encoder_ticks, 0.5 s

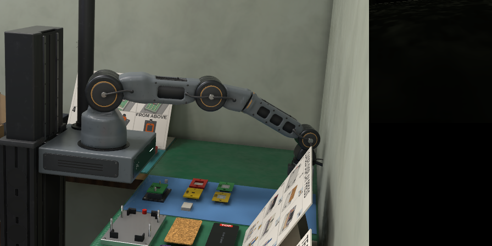R joints -15 83 35 0 62 9, 667 164 19, 0 0 -100, 11 -99 0, 43. Torso joints 567. Base. Camera 612 -1733 692, -17 96 -24, 98 19 5
1877,2989,2451,2051,2753,2145,43,567,0,0,2048

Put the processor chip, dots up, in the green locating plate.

1876,3019,2411,2047,2762,2148,33,567,0,0,2048
